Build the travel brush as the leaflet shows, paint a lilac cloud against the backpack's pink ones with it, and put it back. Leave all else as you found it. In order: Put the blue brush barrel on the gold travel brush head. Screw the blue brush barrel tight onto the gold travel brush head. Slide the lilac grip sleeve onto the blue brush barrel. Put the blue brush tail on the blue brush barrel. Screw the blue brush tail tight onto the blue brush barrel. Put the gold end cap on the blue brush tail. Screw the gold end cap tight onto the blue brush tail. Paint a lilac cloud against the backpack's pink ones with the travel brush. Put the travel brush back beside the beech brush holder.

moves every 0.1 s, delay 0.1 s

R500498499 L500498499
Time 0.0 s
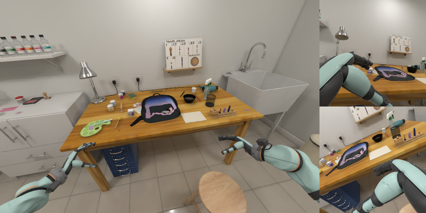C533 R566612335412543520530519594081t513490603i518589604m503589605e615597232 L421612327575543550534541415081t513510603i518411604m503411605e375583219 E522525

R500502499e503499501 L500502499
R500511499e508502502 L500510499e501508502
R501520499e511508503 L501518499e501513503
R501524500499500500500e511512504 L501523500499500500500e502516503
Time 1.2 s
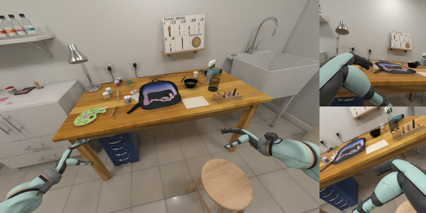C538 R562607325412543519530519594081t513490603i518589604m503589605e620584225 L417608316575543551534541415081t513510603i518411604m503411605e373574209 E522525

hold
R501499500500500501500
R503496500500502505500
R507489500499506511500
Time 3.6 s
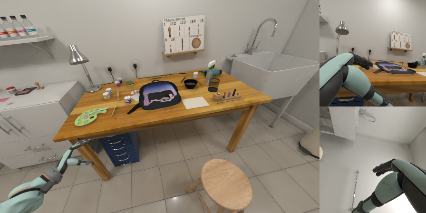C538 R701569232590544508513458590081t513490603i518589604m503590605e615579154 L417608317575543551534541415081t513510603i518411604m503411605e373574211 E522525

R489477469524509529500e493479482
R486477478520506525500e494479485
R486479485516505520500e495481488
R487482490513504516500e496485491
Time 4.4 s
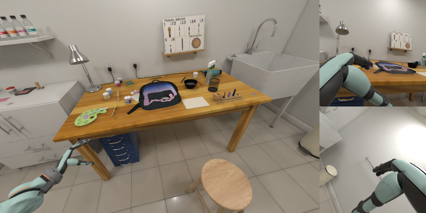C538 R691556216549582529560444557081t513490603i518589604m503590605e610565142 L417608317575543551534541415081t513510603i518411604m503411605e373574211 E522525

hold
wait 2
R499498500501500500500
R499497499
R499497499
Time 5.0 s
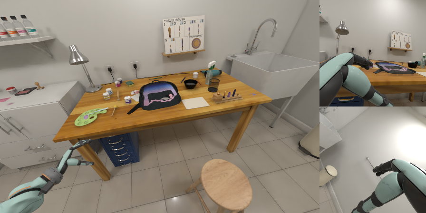C537 R691556216549582530560443556081t513490603i518589604m503590605e610565142 L418608317575543551534541415081t513510603i518411604m503411605e373575211 E522525

hold
hold
hold
hold
Ri501500500m501500500
Ri502500500
Rm502500500
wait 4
B501501501
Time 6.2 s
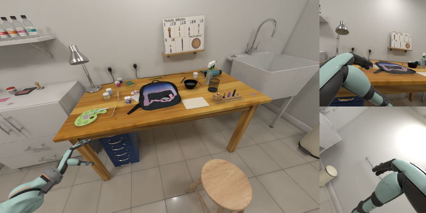C537 R691556216549582530560443556081t513490603i520589604m505590605e610565142 L418608317575543551534541415081t513510603i518411604m503411605e373575211 E522525

B506504505
B515509512
B525515520
B534521528
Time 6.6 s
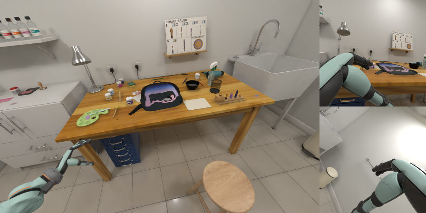C537 R691556216549582530560443556081t513490603i520589604m505590605e610565144 L417608318575543551534541416081t513510603i518411604m503411605e373575213 E521525

B542526534
B547530539
B551533543
B553534545
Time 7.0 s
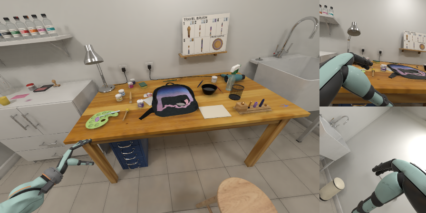C537 R690556216549582530560443556081t513490603i520589604m505590605e610565142 L417608317575543551534541415081t513510603i518411604m503411605e372575211 E521525

B553534545
B552533543
B549531540
B542527535
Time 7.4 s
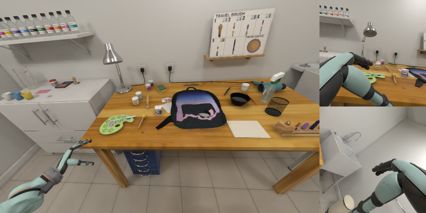C538 R691556216549582530560443556081t513490603i520589604m505590605e610565147 L417608317575543551534541415081t513510603i518411604m503411605e372575212 E522525

B535522529
B527517522
B518511515
B508505507
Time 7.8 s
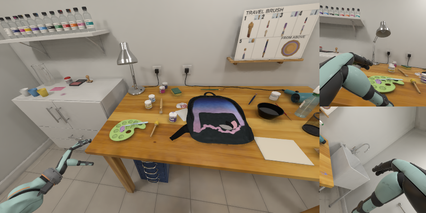C538 R691555215549582529560443556081t513490603i520589604m506590605e610565143 L417609316575543551534541415081t513510603i518411604m503411605e373574209 E522525

B507500501
B515498499
B526498500
B537498500
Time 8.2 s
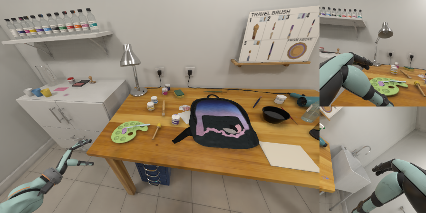C537 R691555216549582530560443556081t513490603i520589604m506590605e612565144 L418608317575543551534541415081t513510603i518411604m503411605e374575213 E522525

B546497500
B554496501
B559496501
B562496500
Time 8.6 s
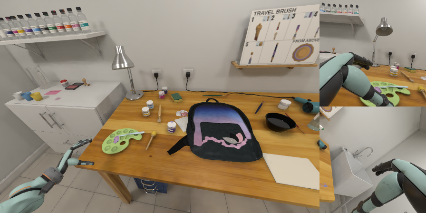C537 R691555216549582530560443556081t513490603i520589604m506590605e612565146 L418609317575543551534541415081t513510603i518411604m503411605e375575214 E522525

B563496500
B562496501
B559496501
B553497501
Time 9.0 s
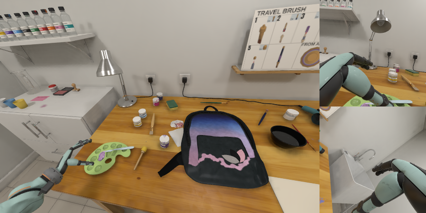C538 R691556216549582530560443556081t513490603i520589604m506590605e610565142 L417608317575543551534541415081t513510603i518411604m503411605e373575210 E522525

B545498500
B535498500
B524498500
L498498497 B513499500
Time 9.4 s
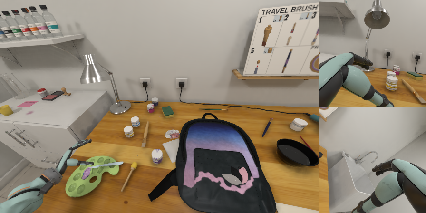C538 R691555215549582529560444556081t513490603i520589604m506590605e609565140 L417608316575543551534541415081t513510603i518411604m503411605e372574209 E521525

hold
hold
hold
hold
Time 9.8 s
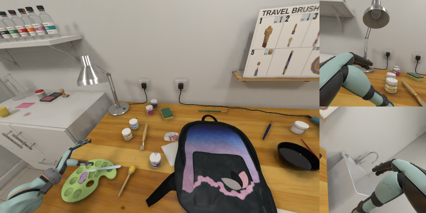C537 R691555215549582530560443556081t513490603i520589604m506590605e610565142 L417608317575543551534541415081t513510603i518411604m503411605e373574210 E522525

hold
hold
hold
hold
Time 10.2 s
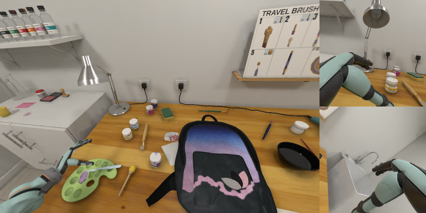C538 R691556216549582530560443556081t513490603i520589604m506590605e610565142 L417609317575543551534541415081t513510603i518411604m503411605e373575211 E522525

E493502
E474506
E445513
E413520
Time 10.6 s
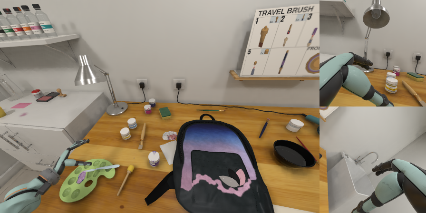C538 R691555222548582531558443558081t513490603i520589604m506590605e613565146 L414608314573543553537541417081t513510603i518411604m503411605e373574207 E520525

E384527
E363532
E351535
E350536
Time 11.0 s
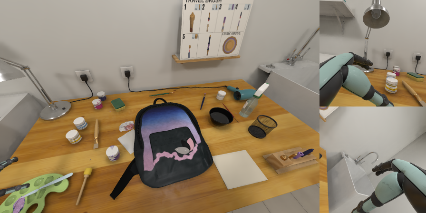C544 R679553291534582546534443575081t513490603i520589604m506590605e633562191 L387606278549543576564541435081t513510603i518411604m503411605e387572163 E498530

E359534
E377529
E404522
E438514
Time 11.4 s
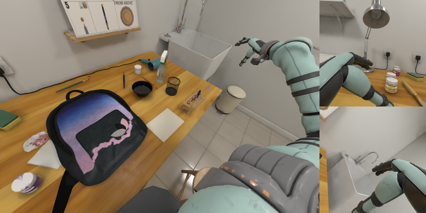C549 R593550390496582557477443579081t513490603i520589604m506590605e622559285 L378603193489543590591541492081t513510603i518411604m503411605e453569105 E457540

hold
hold
hold
hold
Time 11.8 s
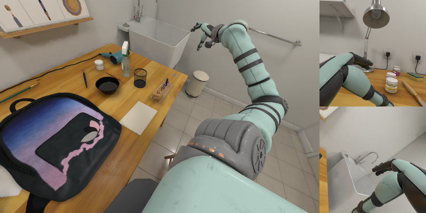C550 R556549406484582555461443573081t513490603i520589604m506590605e606559309 L387602169470543585591541511081t513510603i518411604m503411605e478569098 E445543

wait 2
R499499499i500499501
R495505496498497498500t500506501i500491501m500494500
R491512493495493496500t500511501i500486501m500488500
R485519490492490495500t500511501m500488500
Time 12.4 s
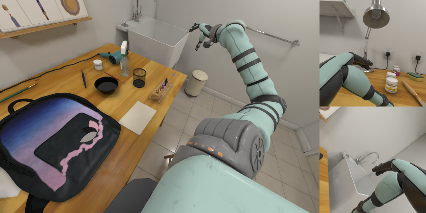C550 R554550407484582555460444573081t513490603i520589604m506589605e606559310 L388602168470543585591541511081t513510603i518411604m503411605e479569098 E445543

R480526487490487493500t500512500i500490499m500488500
R476531485488485492500t500512500i500489500m500488500
R474532484487484491500t500512500i500489500m500488500
R474533483487483491500t500505500i500495500m500495500
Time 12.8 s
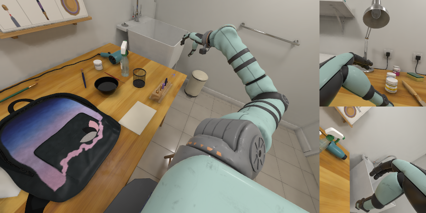C550 R545563401484591538440460570054t513505605i520571605m505573605e605556312 L388602168470543585591541511081t513510603i518411604m503411605e479569098 E445543

R474534483487483491500t500504500i500497500m500495500
R474534483486483491500t500503500m500497500
R474533484487484491500t500504500
R478534486489486493500t500507499i500496499m500497499
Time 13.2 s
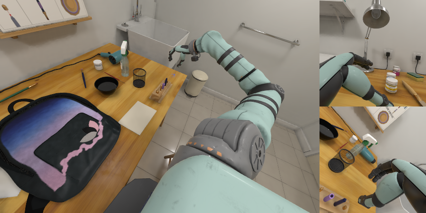C550 R534579392491598516420484557040t513512605i520565605m505565605e601552317 L388602168470543585591541511081t513510603i518411604m503411605e479569098 E445543

R482535489491489494500t500501500i500499500m500499500
R489535492494493496500
R495533495497496498500t500498500
R498528498
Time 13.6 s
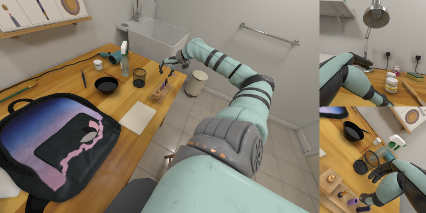C550 R526596387500600501410499544035t513516604i520563605m505563605e596551323 L388602168470543585591541511081t513510603i518411604m503411605e480569098 E445543

R500521499
R501510499
hold
hold
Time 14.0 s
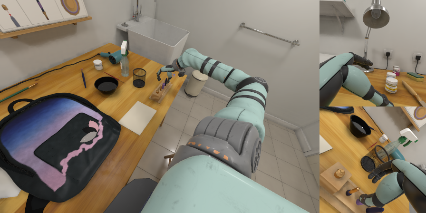C550 R525606387500600500410500543036t513515604i520563605m505563605e595554324 L388602168470543585591541511081t513510603i518411604m503411605e479569098 E445543

hold
R498512497t500503500i500497500m500497500
R496526495t500505500i500495500m500495500
R498532496m500495500
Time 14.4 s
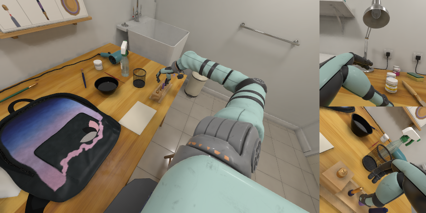C550 R525610386500600500410500543034t513516604i520562605m505562605e594555324 L388602168470543585591541511081t513510603i518411604m503411605e479569098 E445543

R500533498t500504500i500497500
R501527499t500506499i500497499m500497499e496515501
R501518500t500501500i500499500m500499500e497509501
R500508499t500504499i500497499m500497499
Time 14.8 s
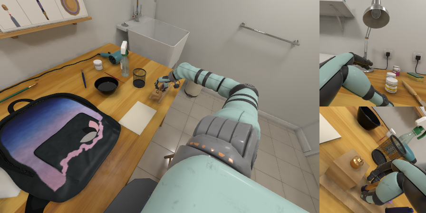C550 R524624386500600500409500543023t513522604i520557605m505557605e593562324 L388602168470543585591541511081t513510603i518411604m503411605e479569098 E445543

Rt501511497i500494499m500494498
Rt501510498i500495499m500495499
Rt501507499
Rt499492502i500505501m500505501
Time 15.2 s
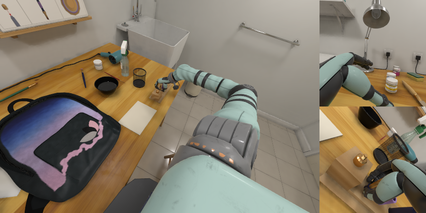C550 R524625386500600500410500543013t514528602i520553604m505553604e593563325 L388602168470543585591541511081t513510603i518411604m503411605e480568098 E445543

Rt499490503i500506502m500506502
Rt499493502i500500501m500498501
R501499500t500497501m500496501
Ri500495500m500495500
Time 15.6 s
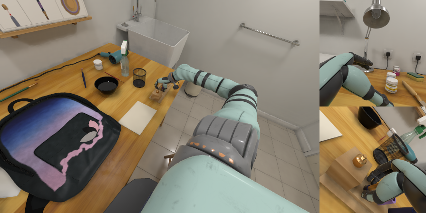C550 R524624386500600500410500543020t513522605i520555605m505555605e593563325 L388602168470543585591541511081t513510603i518411604m503411605e480568098 E445543

Ri500495500m500495500
Ri500495500m500495500
Rt500503500i500499500m500499500
Rt500510498i500497499m500497498
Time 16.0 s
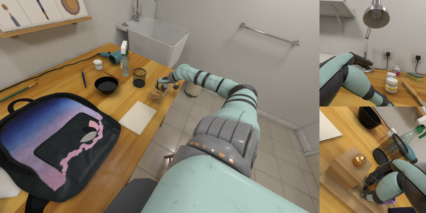C550 R524624386500600500410500543014t513522605i520550605m505549605e593563325 L388602168470543585591541511081t513510603i518411604m503411605e480568098 E445543

Rt501516496i499494498m499495497
R501497500t501518494i499493497m499493496
R500486499i499494498m499492497
R500475499500499500500t500512496
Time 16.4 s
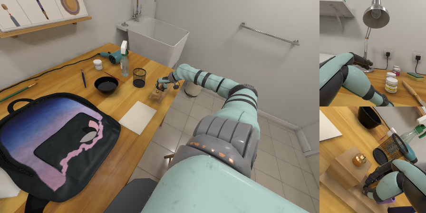C550 R525624386500600500410500543006t514529603i519547604m505548604e593563324 L388602168470543585591541511081t513510603i518411604m503411605e480568098 E445543

R500470498500496500500
R499470497500490500500m500492496
R498474495500479500500
R497477493499468500500
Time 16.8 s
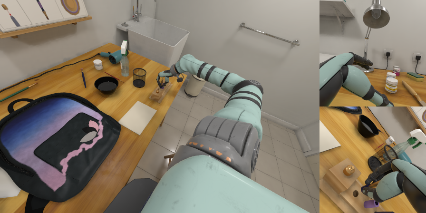C550 R524613385500600501407500536006t514529604i520547604m504548605e594558325 L388602168470543585591541511081t513510603i518411604m503411605e480568098 E445543

R495478490499461500500
R493480486500459500500
R491487480500463500500
R490495478499470500500
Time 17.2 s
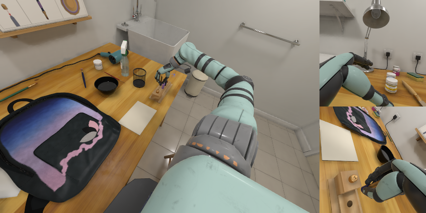C550 R522604381500600501402500481005t514529604i520547604m504548605e588558330 L388602168470543585591541511081t513510603i518411604m503411605e480568098 E445543

R493502482499480500500
R496505489500489500500
R498503494
R500500498499499500500
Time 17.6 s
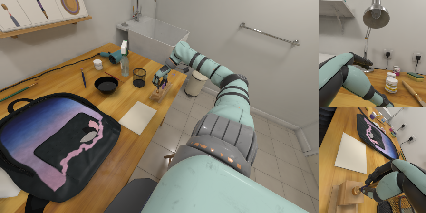C550 R519605374500600500413500451005t514529604i520546604m504548605e584559332 L388602168470543585591541511081t513510603i518411604m503411605e480568098 E445543

Rt498512496
R501498499500500500500
hold
hold
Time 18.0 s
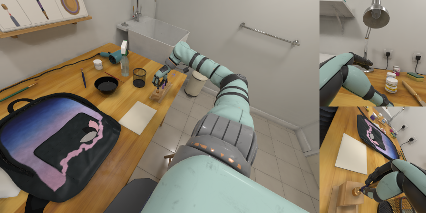C550 R519605373500600500413500450005t513529604i520546604m504548605e584559332 L388602168470543585591541511081t513510603i518411604m503411605e480568098 E445543

R501500499500500502500
R503501498500500503500
R503501498501500503500
R503501498501500503500
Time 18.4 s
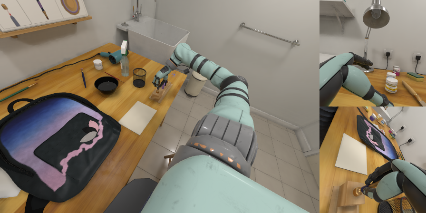C550 R519605373497600500413497450005t513529604i520546604m504548605e585560332 L388602168470543585591541511081t513510603i518411604m503411605e480568098 E445543

R502501498500500502500
hold
hold
hold
R501499499
